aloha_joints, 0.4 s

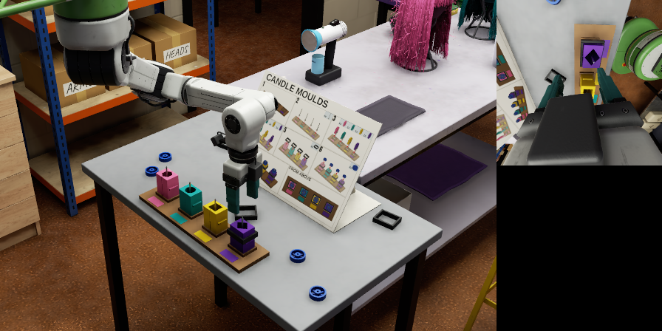R joints -44 58 103 124 -57 -98 -5, 592 -142 990, 0 0 -100, -98 -22 0, 67. Torso joints 592. Base. Camera -291 -1131 1944, 57 62 -54, 74 -67 0
[-0.762, 1.018, 1.806, 2.172, -0.986, -1.703, -0.084, 0.71, 0.592, 0.000, 0.000, 0.000]

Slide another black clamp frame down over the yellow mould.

[-0.954, 0.958, 1.818, 2.014, -0.918, -1.634, -0.208, 0.71, 0.592, 0.000, 0.000, 0.000]
